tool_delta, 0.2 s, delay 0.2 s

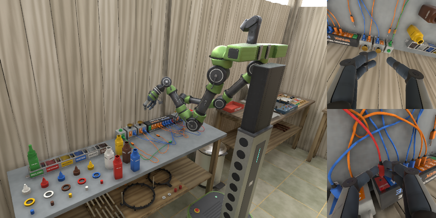R 166 843 1778, -37 91 -19, -69 -41 -60, 8, tips 0 -13 144, 12 12 146, -12 12 146. L -87 573 1418, -35 90 26, -64 -3 -76, 22, tips 0 20 145, 12 -19 147, -12 -19 146. Base. Camera 902, 2 38 93, 100 -5 0

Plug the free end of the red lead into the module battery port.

R496496509500499500492t500523488i500480491m500479490 L500500500500500500501t500501500i500500500m500499500 B500500500
